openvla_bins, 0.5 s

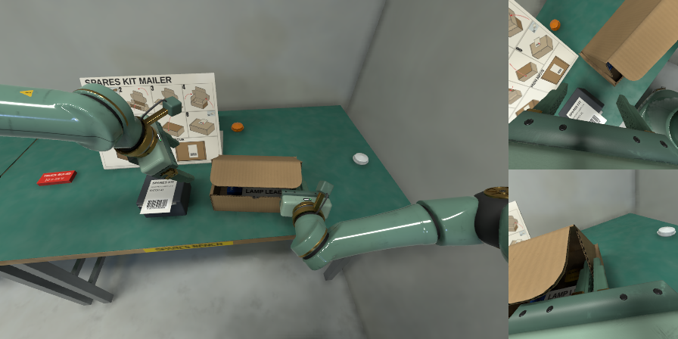R 121 28 580, 2 -56 83, 100 7 3, 4. L -173 -22 490, 23 24 94, 46 83 -33, 90. Base. Head 0 47. Camera 1350, 0 -68 -73

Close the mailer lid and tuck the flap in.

128 128 128 128 128 128 45 165 111 119 96 129 191 210 128 128 128 128 128
